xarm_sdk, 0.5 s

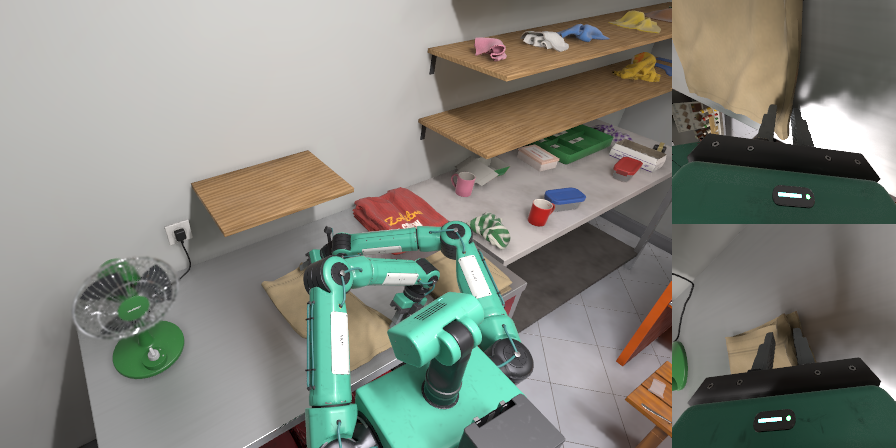R 774 -14 888, 53 42 -73, 7 -89 -46, 27. L 395 -154 884, -4 41 -91, 7 -91 -41, 22. Base. Camera -277 445 1974, 69 -38 -61, -48 -88 1
right.set_servo_cartesian([774.3, -14.0, 888.2, -148.2, -30.2, -12.8])
right.set_gripper_position(212)
left.set_servo_cartesian([395.3, -153.8, 883.6, -155.6, 0.2, 4.7])
left.set_gripper_position(171)
base.move(0.0, 0.0, 0.0)

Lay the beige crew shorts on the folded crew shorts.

right.set_servo_cartesian([775.2, -24.6, 888.0, -148.2, -30.2, -12.9])
right.set_gripper_position(211)
left.set_servo_cartesian([395.5, -162.6, 883.7, -155.7, 0.2, 4.7])
left.set_gripper_position(170)
base.move(0.0, -0.1, 0.0)
